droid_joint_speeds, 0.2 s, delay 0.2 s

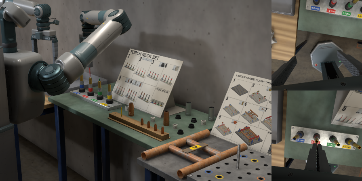R joints 119 13 -104 87 -61 85 -93, 597 2 194, 0 0 -100, -30 -95 0, 3. L joints 135 34 -99 128 129 -82 87, 384 121 241, 0 0 -100, 0 -100 0, 128. Torso joints 603. Base. Camera -1234 -1517 757, 80 53 -29, 55 -83 -1

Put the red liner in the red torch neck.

[-0.14, 0.02, -0.06, 0.12, -0.15, -0.15, 0.09, 1.00, 0.00, 0.00, 0.00, 0.00, 0.00, 0.00, 0.00, 0.00, 0.000, 0.000, 0.000, 0.00]
